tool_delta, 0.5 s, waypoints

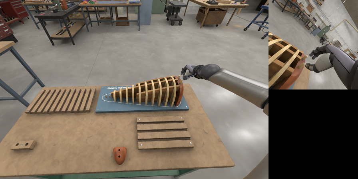R 298 418 513, -7 95 30, 4 -29 95, 24, tips 12 21 104, 20 58 105, 5 58 105, -8 34 55. Base. Camera 653, 0 72 69, 100 0 0

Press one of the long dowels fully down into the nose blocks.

R499500499496503493501t500500500i500500500m500501500r500500500 B500500500
